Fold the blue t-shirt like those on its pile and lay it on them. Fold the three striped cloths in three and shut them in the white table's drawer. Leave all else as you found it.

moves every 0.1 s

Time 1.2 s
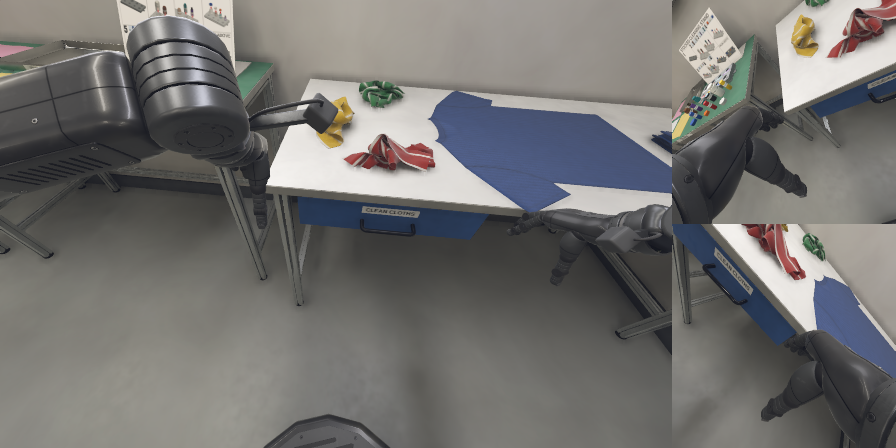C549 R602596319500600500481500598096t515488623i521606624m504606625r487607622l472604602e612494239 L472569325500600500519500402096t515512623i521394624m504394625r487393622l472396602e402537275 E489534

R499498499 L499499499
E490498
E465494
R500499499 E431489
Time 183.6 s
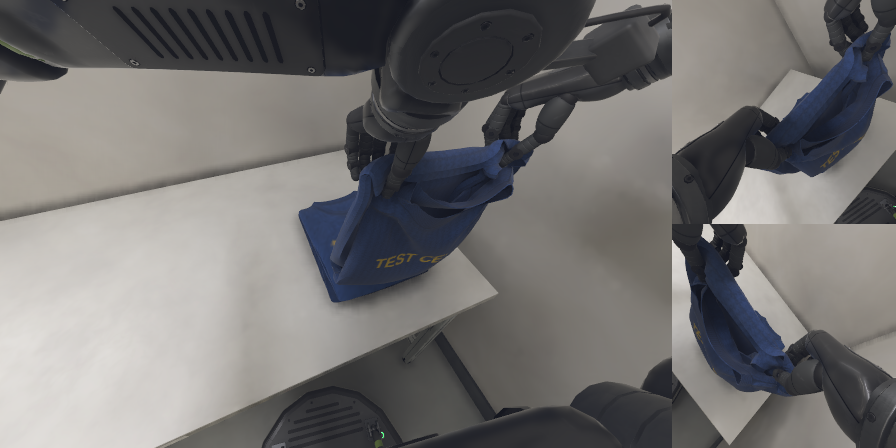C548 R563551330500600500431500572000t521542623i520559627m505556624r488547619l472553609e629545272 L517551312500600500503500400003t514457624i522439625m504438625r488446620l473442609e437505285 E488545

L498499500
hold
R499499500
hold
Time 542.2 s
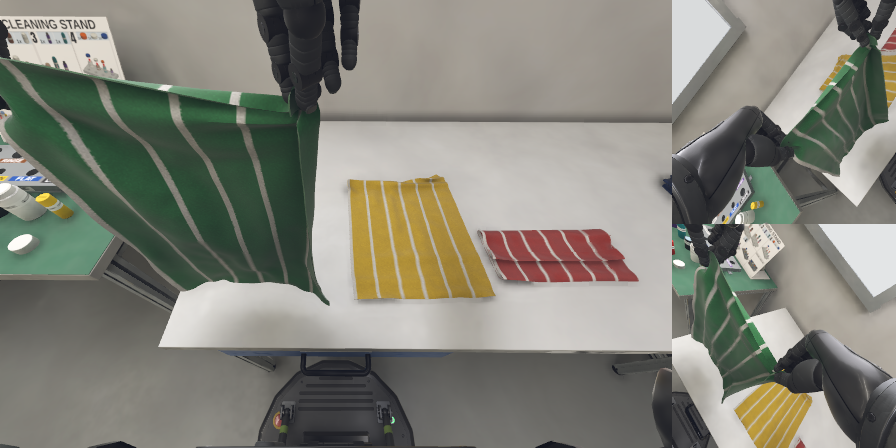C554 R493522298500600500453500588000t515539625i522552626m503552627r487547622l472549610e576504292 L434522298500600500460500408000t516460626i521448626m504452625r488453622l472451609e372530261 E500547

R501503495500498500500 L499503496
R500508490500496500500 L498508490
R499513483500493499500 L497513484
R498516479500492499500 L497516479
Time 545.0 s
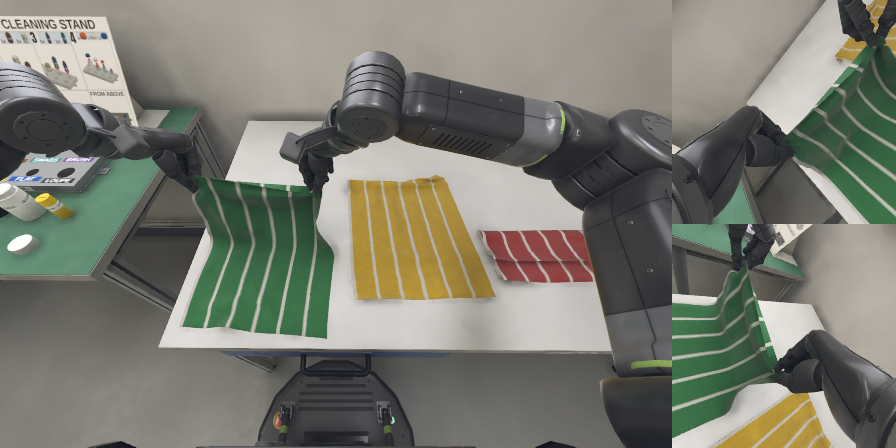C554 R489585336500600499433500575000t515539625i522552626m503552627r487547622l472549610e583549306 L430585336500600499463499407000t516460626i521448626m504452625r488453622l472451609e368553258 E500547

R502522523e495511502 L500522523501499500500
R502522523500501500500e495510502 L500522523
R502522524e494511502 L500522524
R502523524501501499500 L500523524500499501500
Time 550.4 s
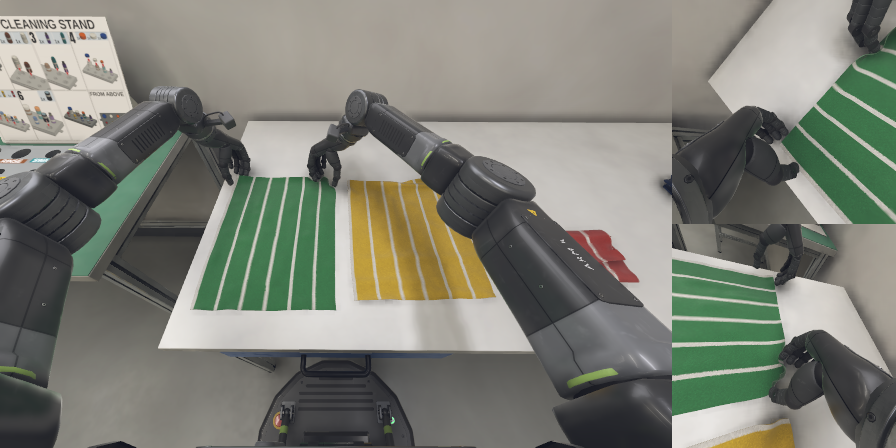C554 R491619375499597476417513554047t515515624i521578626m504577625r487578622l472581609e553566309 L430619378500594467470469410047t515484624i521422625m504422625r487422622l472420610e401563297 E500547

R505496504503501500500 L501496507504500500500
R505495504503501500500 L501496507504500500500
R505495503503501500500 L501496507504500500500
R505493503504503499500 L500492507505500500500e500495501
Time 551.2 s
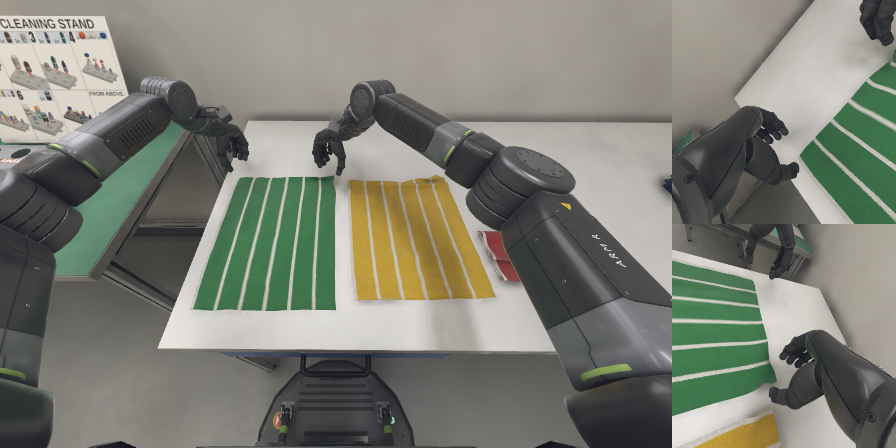C554 R495610379499600491424506564047t515515624i521577626m504577625r487578622l472581609e562562309 L430610385500599487469488406047t515484624i521422625m504422625r487422622l472420610e398561295 E500547

R504479501508507499500 L500477504511500500500
R504483501506506500500 L500482504509500500500
R503487501505505500500 L501486503507500500500
R503493500 L502492501504500500500
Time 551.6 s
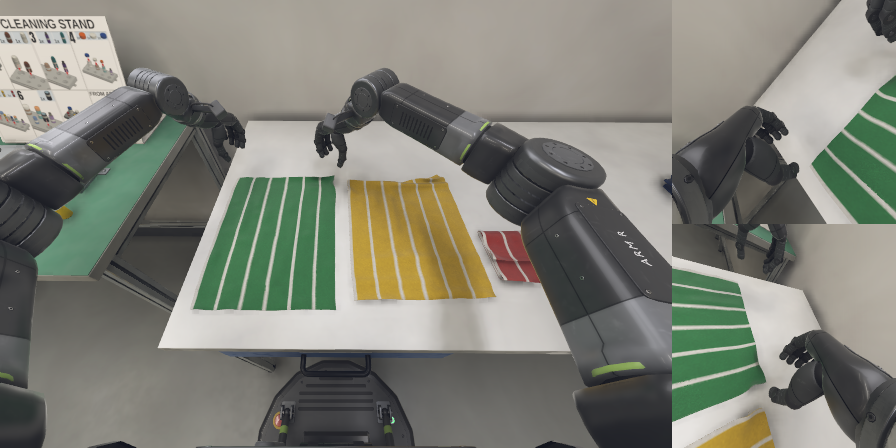C554 R496605381500600499429501570047t515515624i521577626m504577625r487578622l472581609e569559309 L429604387500600499469499405047t515484624i521422625m504422625r487422622l472420610e394560292 E500547

R501496499 L501496499502500500500
hold
hold
hold
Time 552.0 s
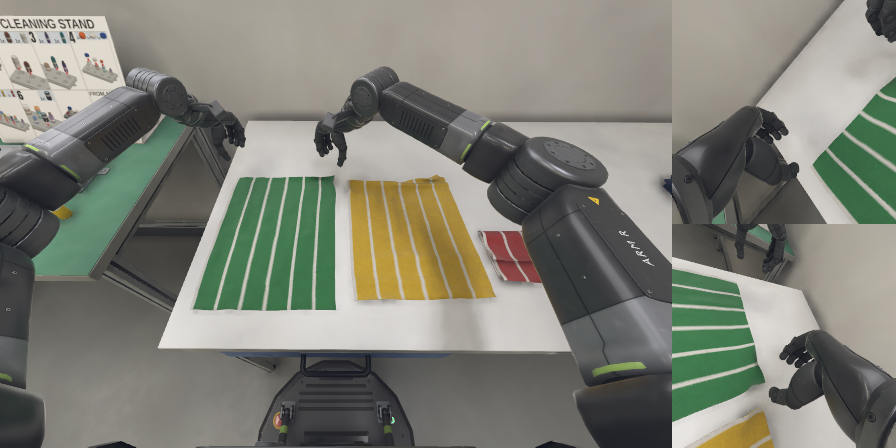C554 R496604381500600499429500571047t515515624i521577626m504577625r487578622l472581609e569558309 L429604387500600500469500405047t515484624i521422625m504422625r487422622l472420610e393559291 E500547

B497501500
B490503500
B482506500
B473509500
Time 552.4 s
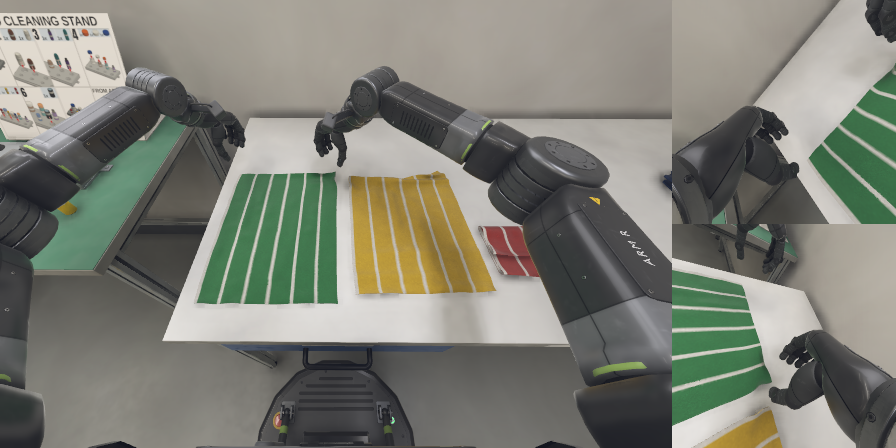C554 R496604380500600499429500571047t515515624i521577626m504577625r487578622l472581609e569558309 L429604387500600500469500405047t515484624i521422625m504422625r487422622l472420610e393559291 E500547

B465512500
L500498498 B458514499
B452516499
B447518500
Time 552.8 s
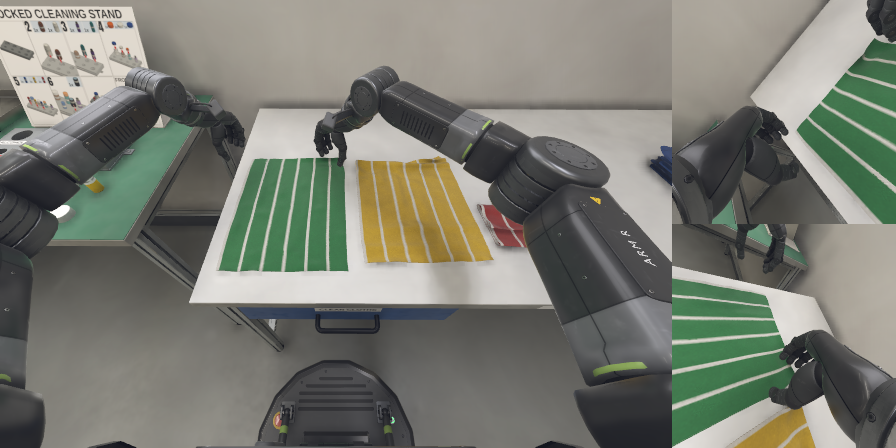C554 R496604380500600499429500571047t515515624i521577626m504577625r487578622l472581609e570558311 L429604387500600500469500405047t515484624i521422625m504422625r487422622l472420610e393559294 E500547

B442519500
B439520499
B435522499
B434522500
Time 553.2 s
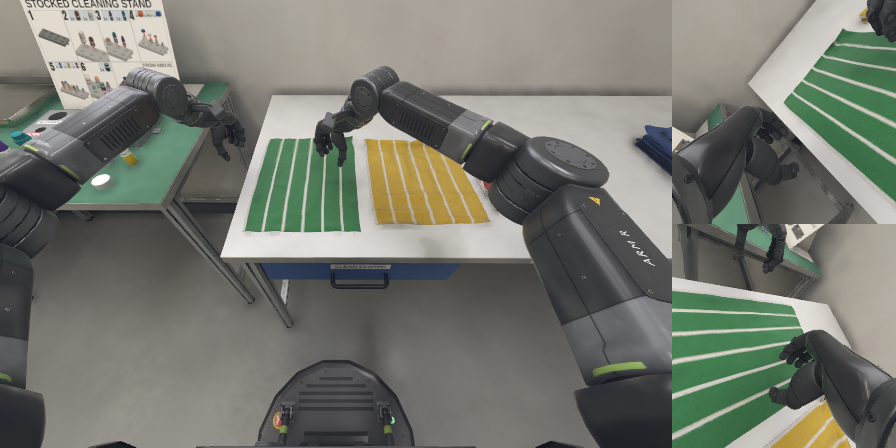C554 R496604380500600499429500571047t515515624i521577626m504577625r487578622l472581609e569558308 L429604387500600500469500405047t515484624i521422625m504422625r487422622l472420610e393559291 E500547

B433522500
B434522500
B436521499
B438521499
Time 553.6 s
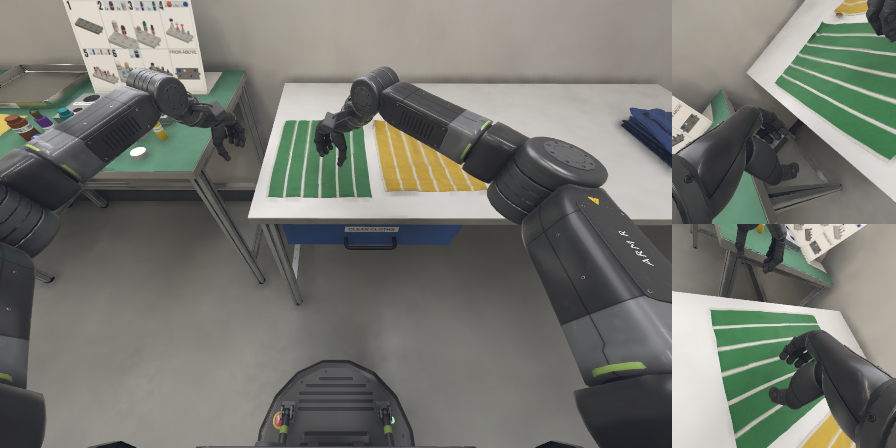C554 R496604381500600499429500571047t515515624i521577626m504577625r487578622l472581609e570559312 L429604388500600500469500405047t515484624i521422625m504422625r487422622l472420610e394560295 E500547

B442520499
B447517500
B453515500
B459514500
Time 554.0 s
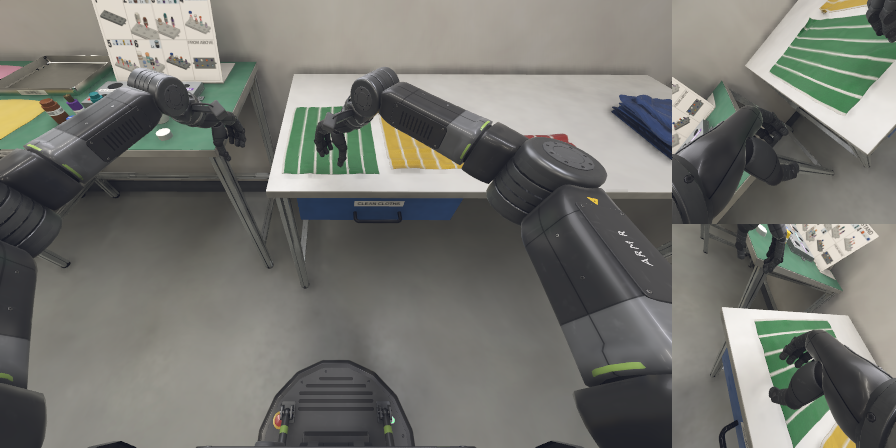C554 R496604381500600499429500571047t515515624i521577626m504577625r487578622l472581609e569559312 L430604388500600500469500405047t515484624i521422625m504422625r487422622l472420610e394560295 E500547

B467511500
B474509500
B482506500
B490503500
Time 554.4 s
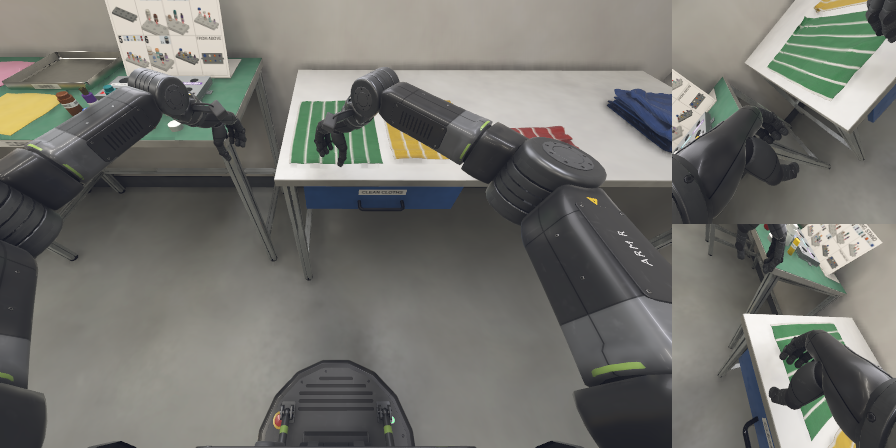C554 R496604381500600499429500571047t515515624i521577626m504577625r487578622l472581609e569559310 L430604388500600500469500405047t515484624i521422625m504422625r487422622l472420610e394560293 E500547

hold
hold
hold
hold
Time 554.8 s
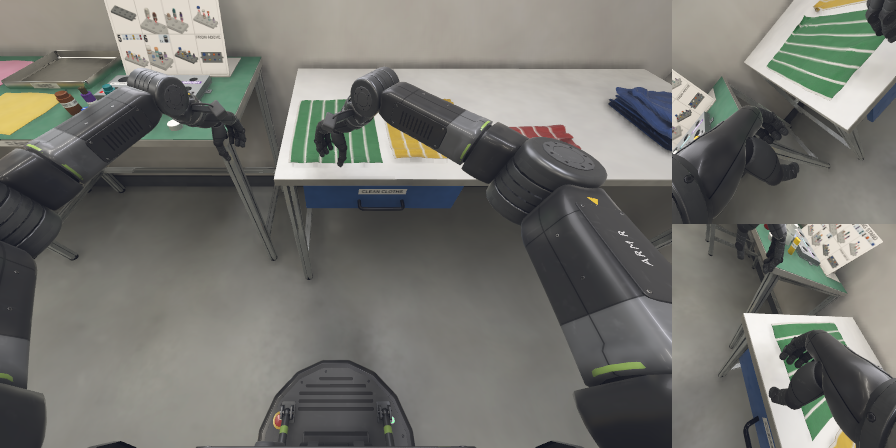C554 R496604381500600499429501571047t515515624i521577626m504577625r487578622l472581609e568559308 L429604387500600500469500405047t515484624i521422625m504422625r487422622l472420610e393560291 E500547

hold
hold
hold
hold
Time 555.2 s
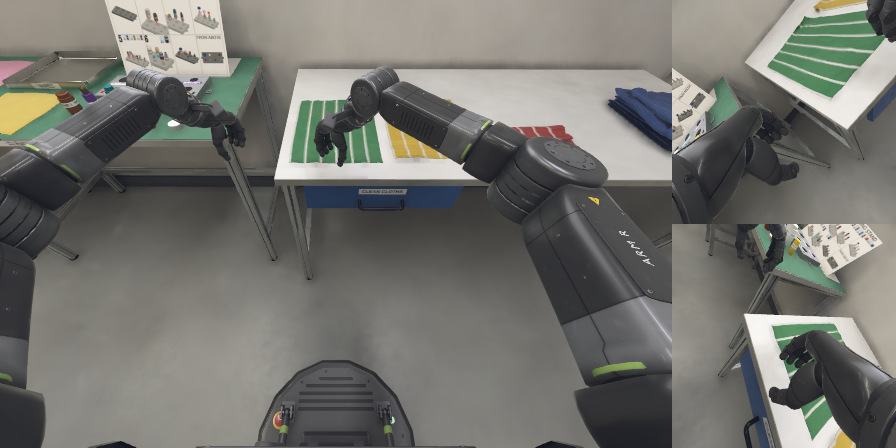C554 R496604381500600499429500571047t515515624i521577626m504577625r487578622l472581609e569558309 L429604388500600500469500405047t515484624i521422625m504422625r487422622l472420610e393559292 E500547

R505500495502502501500t500502500i500498500m500499500r500497500l500497500
R509500488505505503500t501508499i500496499m500498499
R514501482507508505500t500502500i500498500m500499500r500498500
R517501477509509506500t501507499i500496499m500497499
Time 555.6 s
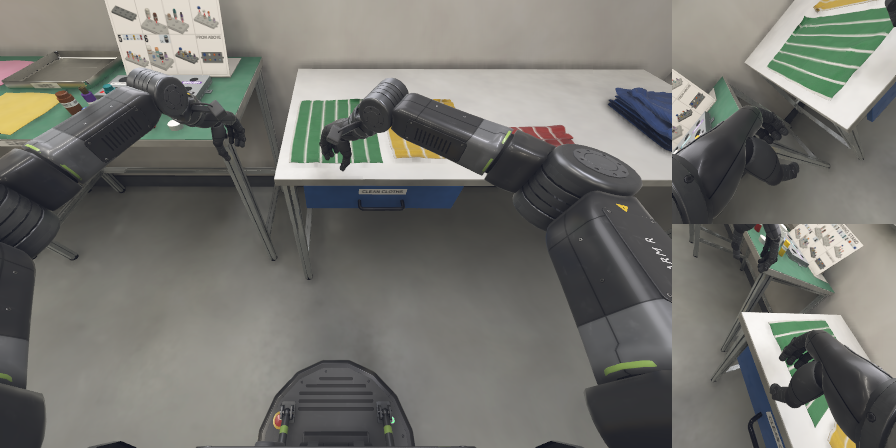C554 R500605376495600507436491576040t515520624i521574625m504576625r487576622l472578609e578560306 L429604387500600500469500405047t515484624i521422625m504422625r487422622l472420610e393559292 E500547

R519503474510510507500t500498500i500501500m500499500
R518503474510511507500
R517503475509510507500
R517503476509510507500
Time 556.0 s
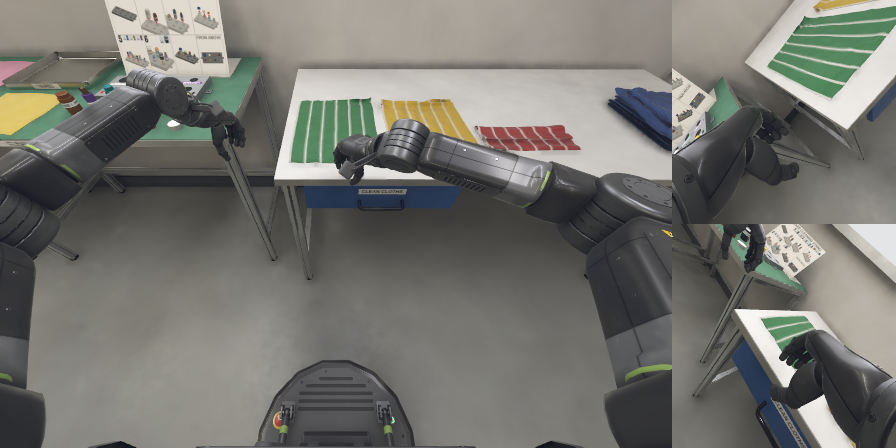C554 R507606366488596524449473582041t515519624i521575625m504575625r487576622l472578609e594565299 L429604388500600500469500405047t515484624i521422625m504422625r487422622l472420610e393560292 E500547

R517504476509510507500e525519480
R517506478510510507500e521521480
R517512483512510506500e516526479
R516518487512509504500
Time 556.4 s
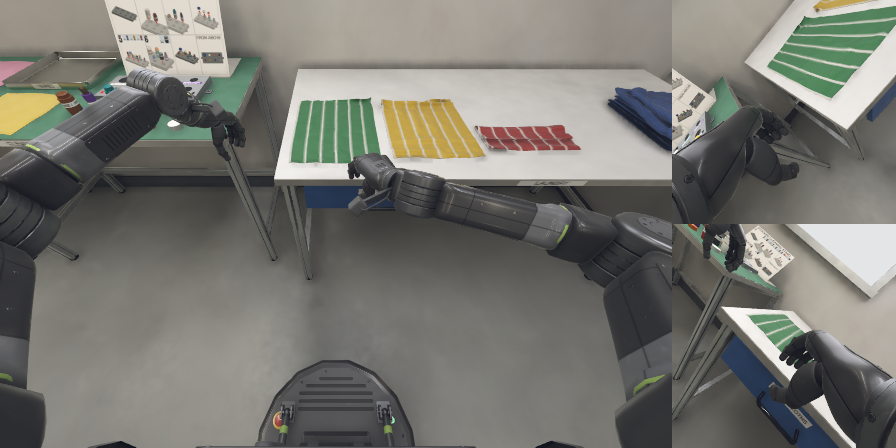C554 R514610359483590541465456583042t515519624i521575625m504575625r487576622l472578609e604575290 L429604388500600500469500405047t515484624i521422625m504422625r487422622l472420610e393560292 E500547

R515521490513509503500
R516522490513509504500
R516521490513509504500
R515521490513508503500
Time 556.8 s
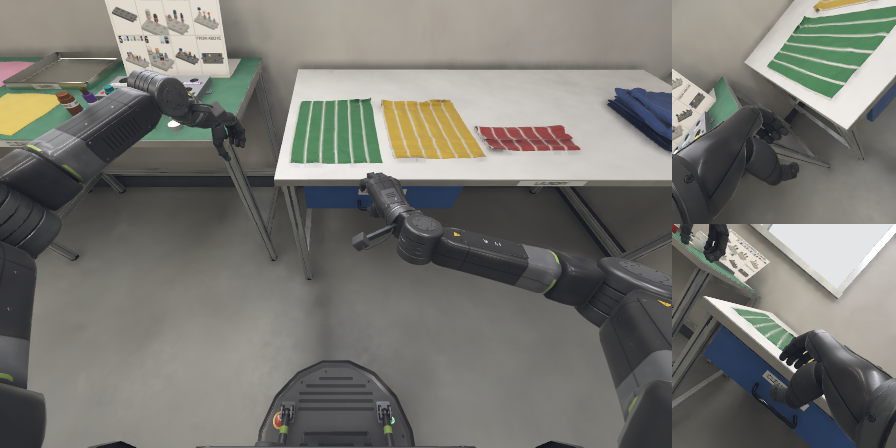C554 R520618356485581557477441578042t515518624i521575625m504575625r487576622l472578609e607589280 L429604388500600500469500405047t515484624i521422625m504422625r487422622l472420610e393560292 E500547

R515522490513509503500
R516522492513509504500
R514523496514508503500e495524482
R514525502514509502500e490521488
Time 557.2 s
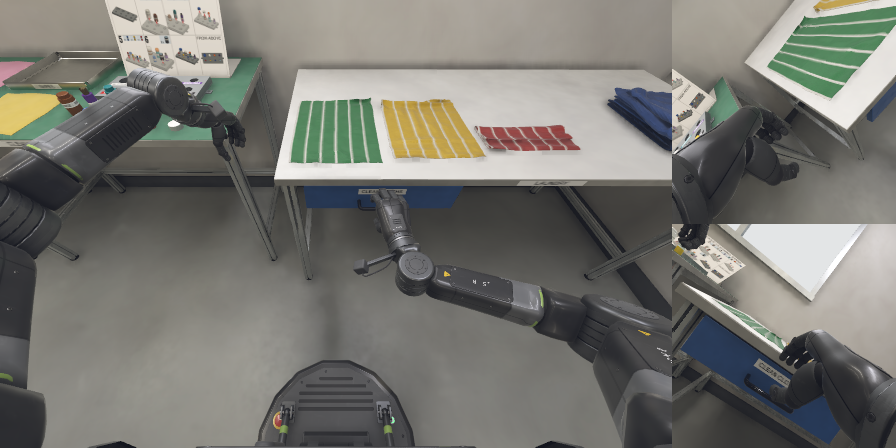C554 R527628354490566575491425565042t515518624i521575625m504575625r487576622l472578609e606600270 L429604388500600500469500405047t515484624i521422625m504422625r487422622l472420610e393560292 E500547

R513527507514509501500
R512526509513509501500 L500498499
R510523508511507501500
R507515506508505501500
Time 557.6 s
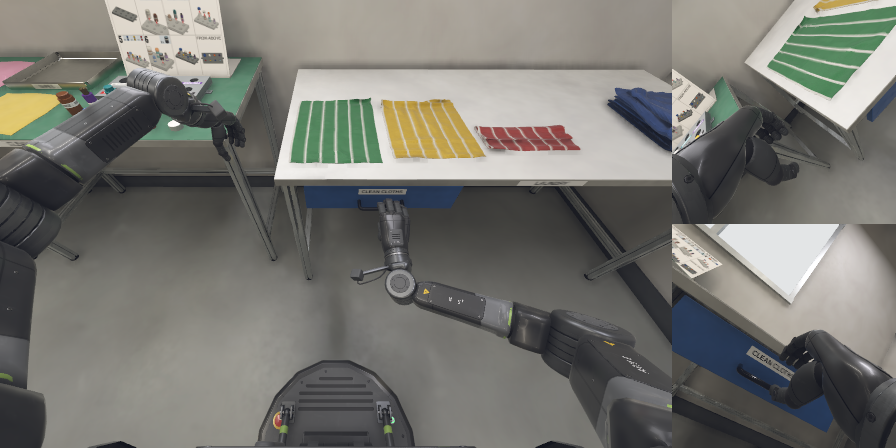C554 R532638358498552586499414552042t515518624i521575625m504575625r487576622l472578609e600609267 L429604388500600500469500405047t515484624i521422625m504422625r487422622l472420610e393560292 E500547

R504507503
hold
hold
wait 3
R500499501
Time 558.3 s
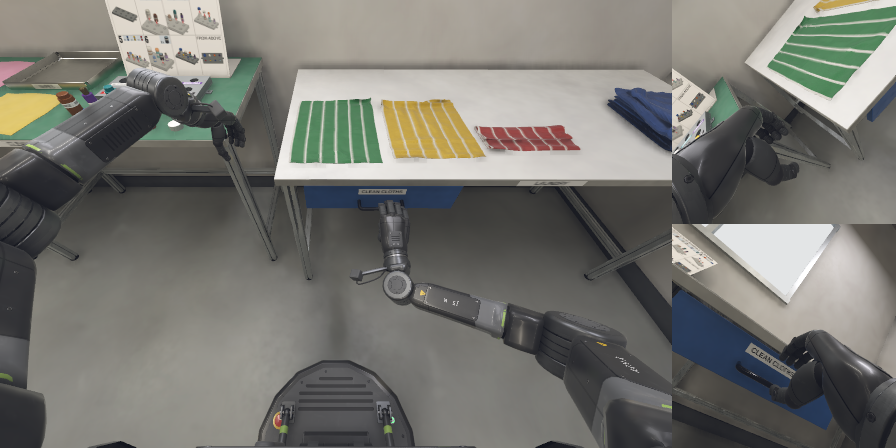C554 R533640358499550586500414550042t515518624i521575625m504575625r487576622l472578609e598610267 L429604388500600500469500405047t515484624i521422625m504422625r487422622l472420610e393560292 E500547

hold
hold
hold
R501502503
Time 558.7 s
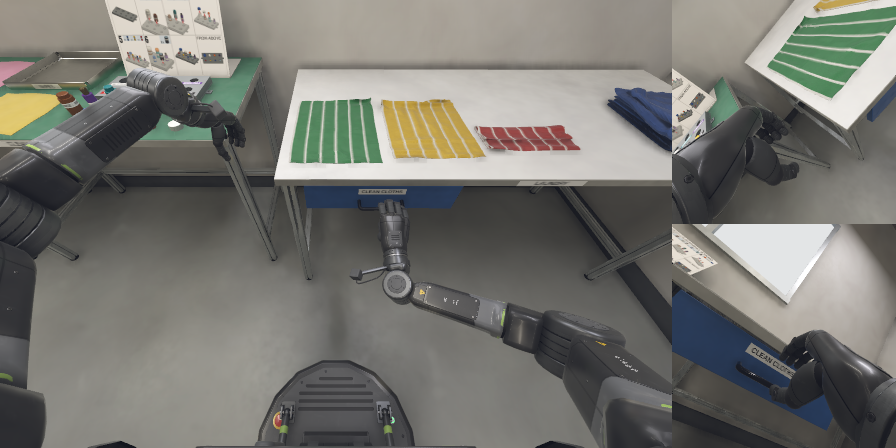C554 R532640359499550586500414550042t515518624i521575625m504575625r487576622l472578609e598610267 L429604388500600500469500405047t515484624i521422625m504422625r487422622l472420610e393560292 E500547

R501504508
R500507513
R500509516
R500510518
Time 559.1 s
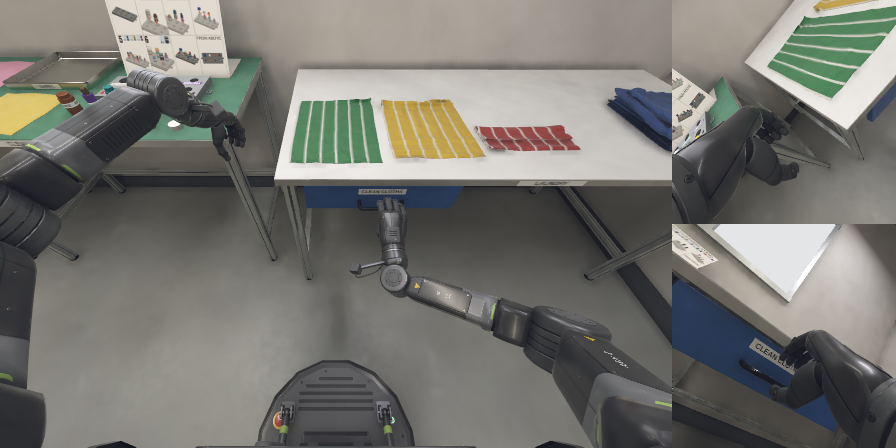C554 R533643365499550586500414550042t515518624i521575625m504575625r487576622l472578609e594611269 L429604388500600500469500405047t515484624i521422625m504422625r487422622l472420610e393560292 E500547

R500510518e487500512
R501510518
R501510517
R500508514
